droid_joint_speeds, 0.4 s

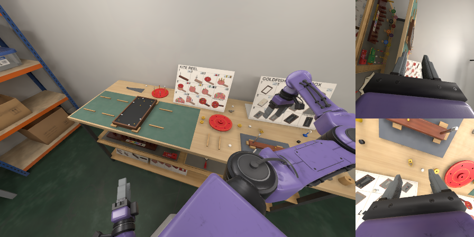R joints 82 125 99 71 -48 -114 17, 103 -787 158, 1 0 -100, 55 84 0, 70. L joints 59 38 63 137 -78 101 157, 368 0 90, 90 -42 -8, 8 -3 100, 40. Torso joints 707. Base. Head -43 45. Camera 110 -56 623, 52 -48 -71, -68 -73 0

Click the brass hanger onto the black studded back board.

[0.19, 0.02, -0.42, -0.05, -0.21, 0.40, -0.17, 0.26, 0.00, 0.00, 0.00, 0.00, 0.01, 0.00, 0.01, 0.57, 0.000, 0.000, 0.000, 0.000, 0.00, 0.00]
